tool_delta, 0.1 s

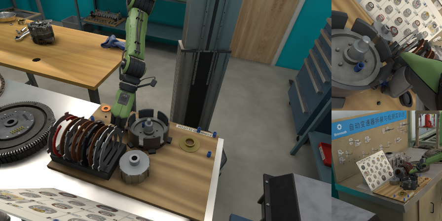R -123 576 551, -17 98 3, -18 0 -98, 3, tips 15 34 124, 16 60 125, 6 44 74, -10 40 66. Base. Camera 617, 5 66 75, 100 -7 0

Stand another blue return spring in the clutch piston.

R499500499500500500497t501507498i502493497m500500498r500500497 B500500500
